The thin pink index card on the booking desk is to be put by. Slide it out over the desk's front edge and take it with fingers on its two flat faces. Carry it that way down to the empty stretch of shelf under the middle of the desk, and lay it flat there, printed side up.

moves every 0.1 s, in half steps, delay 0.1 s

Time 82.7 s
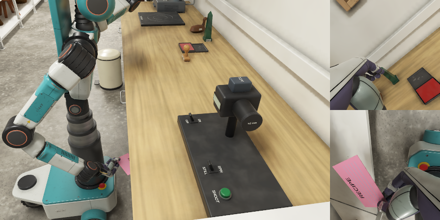C535 R442745483548500588500600500000t515542622i520554621m504554623r488550620l472552607e364657437 L516568606500600500401500485093t515510622i521397619m504395623r487394619l472398598e450584631

R500538500e504534499 Le503504497
R500538500e504534499 L498500499e503504497
R500534500e504532499 Le504506495
R500532500e502530501 Le504506495
R500530500e502528501 Le504504495
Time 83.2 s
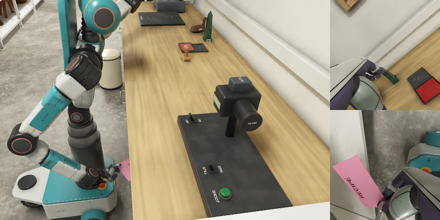C535 R442756483548500588500600500000t515542622i520554621m504554623r488550620l472552607e365667437 L516568606500600500401500485093t515510622i521397619m504395623r487394619l472398598e451585630

R500526500e504524501 L500500500e502504494
R501522498e504518501 Le501502496
R500518500e504516501 Le501502498
R500516500e504514501 L500502500
R500512500e502510501
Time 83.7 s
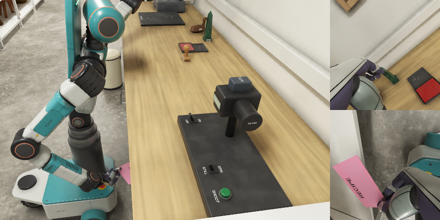C535 R442762483548500588500600500000t515542622i520554621m504554623r488550620l472552607e366673437 L516568606500600500401500485093t515510622i521397619m504395623r487394619l472398598e452586629

R500508500t500516493i500487495m500493496e502506501
Re502504501 L500500500
hold
hold
hold
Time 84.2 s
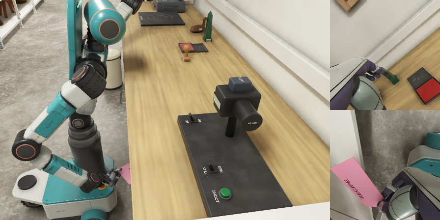C535 R442763483548500588500600500000t515542622i522554621m504554622r488550620l472552607e366675438 L516568606500600500401500485093t515510622i521397619m504395623r487394619l472398598e453587629

R506504500e507504492
R516510502e518512485
R530520504e531522479
R540528506e539532486
R550534507e545540499
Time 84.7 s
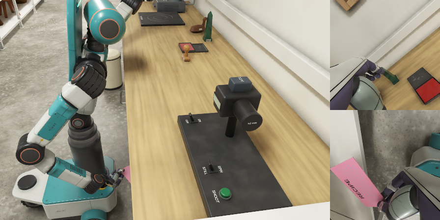C535 R447767484548500588500600500000t515542622i522553621m504554622r488550620l472552607e370677435 L516568606500600500401500485093t515510622i521397619m504395623r487394619l472398598e453587629

R555538507e549544506
R552538508500500500500e550542509
R549534506
R540528506
R530522504
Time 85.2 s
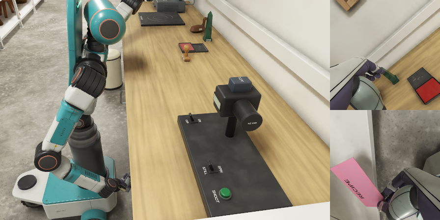C535 R461776486548500588500600500000t515542622i522553621m504554622r488550620l472552607e383688436 L516568606500600500401500485093t515510622i521397619m504395623r487394619l472398598e453587629

R520514503
R512508502
R506504500
R502502501
hold
